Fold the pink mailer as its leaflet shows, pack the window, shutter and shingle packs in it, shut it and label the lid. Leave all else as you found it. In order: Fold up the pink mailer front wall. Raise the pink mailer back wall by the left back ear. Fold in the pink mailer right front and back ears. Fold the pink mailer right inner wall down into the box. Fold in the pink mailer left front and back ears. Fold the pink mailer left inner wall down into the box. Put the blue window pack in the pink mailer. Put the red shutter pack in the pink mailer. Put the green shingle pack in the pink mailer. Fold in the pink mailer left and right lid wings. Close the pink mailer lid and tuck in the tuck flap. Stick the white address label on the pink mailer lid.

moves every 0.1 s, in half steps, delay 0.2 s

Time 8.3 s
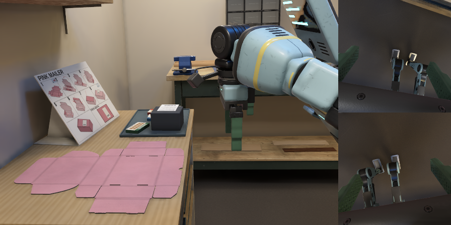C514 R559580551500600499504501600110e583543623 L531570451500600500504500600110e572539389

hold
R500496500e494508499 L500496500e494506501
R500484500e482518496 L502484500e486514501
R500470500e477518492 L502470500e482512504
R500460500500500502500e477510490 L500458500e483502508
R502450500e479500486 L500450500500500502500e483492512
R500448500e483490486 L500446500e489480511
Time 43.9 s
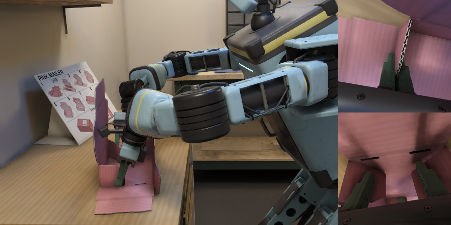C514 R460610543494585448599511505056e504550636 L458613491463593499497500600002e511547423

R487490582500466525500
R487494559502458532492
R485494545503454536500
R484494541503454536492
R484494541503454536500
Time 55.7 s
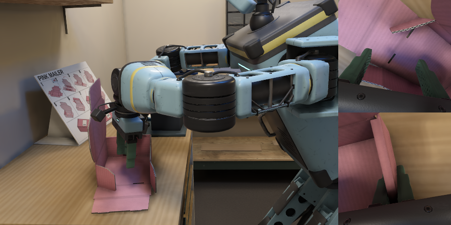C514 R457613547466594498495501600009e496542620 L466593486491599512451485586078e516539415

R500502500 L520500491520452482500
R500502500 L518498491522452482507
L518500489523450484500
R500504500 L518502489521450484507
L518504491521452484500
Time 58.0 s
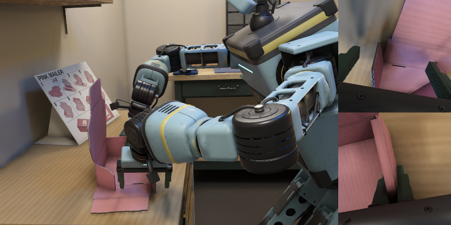C514 R457613547465594498495500600009e496541620 L477609480492587548400494494107e535551399

L456504481515506502489
L449506495514504505500
L454506520509502504470
L459502540
L465502548499500502483
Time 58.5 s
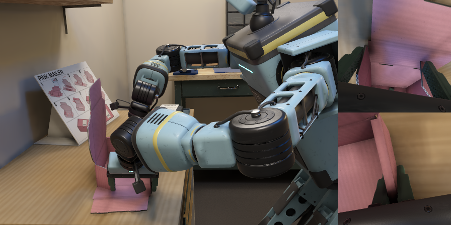C514 R457613547465594498496500600009e496541620 L468610479492582556400493496082e533554401

L476502550495500503500
L485500545494498502500
L491500544494498502500e470490527
L493500543492500502515
L497500542492500502500
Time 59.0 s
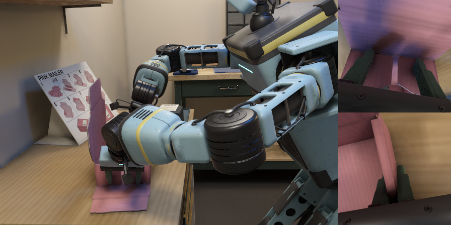C514 R457613547465594498495500600009e496541620 L462610491490584553400491496065e523554409

L499500542494498502539
L499502535494498500500
L499500527494500500490
L499498502498500501482
L500498477504500501469
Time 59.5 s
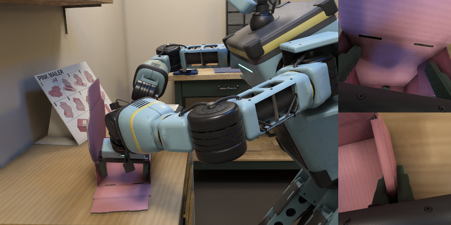C514 R457613547465594498495500600009e496541620 L461610501490587547401490496099e517553416

L501500465506500500500
L501498458506502500479
L499494434504512507500
L499490409502522516492
L497490418498532525500
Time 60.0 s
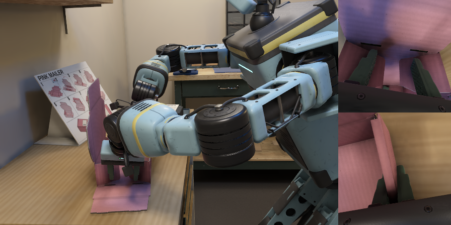C514 R457613547465594498495500600009e496541620 L461610493489585551401489498056e521553412

L494492439496542532492
L492494455493546535500
L491494457493546537492
L491492459493548537500
L493492456493548537492e521494484
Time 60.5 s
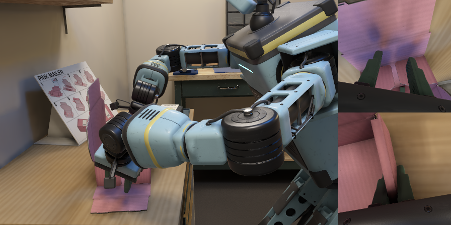C514 R457613547465594498495500600009e496541620 L460607475485583553412464531033e531553402

L493492458491546537500
L491492457491546537492
L491494457493546535500
L491492457493546535493
L493494458493546537500
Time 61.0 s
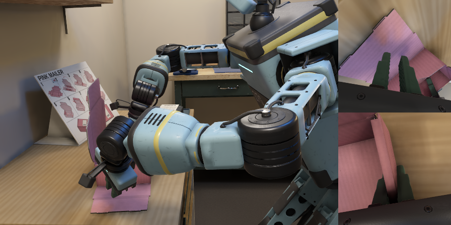C514 R457613547465594498495500600009e496541620 L458605462479580556455441567016e538553397

L493492458493548537493
L491492457493548537500
L492494461493544535500
L495498474495528522500
hold
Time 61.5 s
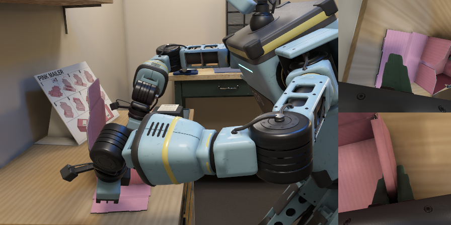C514 R457613547465594498495500600009e496541620 L456603452478577560503439579000e541554396

hold
hold
R500506500493500498500 L498516501
R501506502487500497500 L498530501e499520504
R501506502484500496500 L498538501e501540510
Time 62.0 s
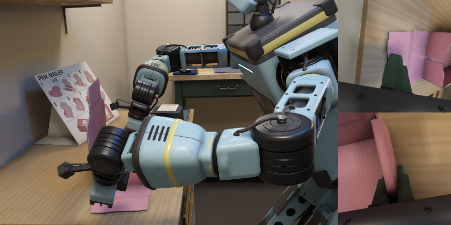C514 R457613547465594496495502600009e497541621 L455604450478576561513440579000e542555396

R501506502485500498500 L499536502e504552514
R501506502489500499500 L499524513e501538512
L500512523
L497502530
L499500529
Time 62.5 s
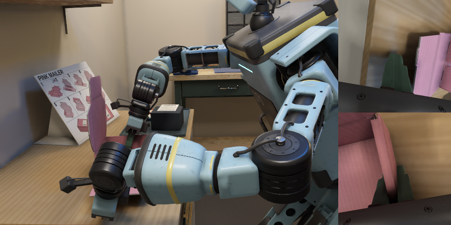C514 R457613547466593487495513599009e499543626 L455611452478576561513440579000e542564398

L502484524505504495500
L505470519511508489500
L505478534515508486500
L509492558517504485500
L508494568511502489500
